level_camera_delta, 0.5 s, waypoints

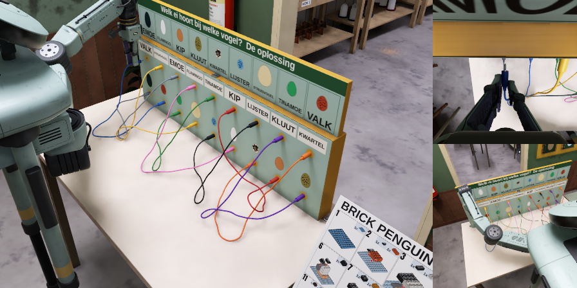R -323 699 1553, 2 100 0, 64 -1 -76, 11. Base. Camera 922, 0 58 82, 100 0 0

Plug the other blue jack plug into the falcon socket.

R505498507501500501489 B500500500
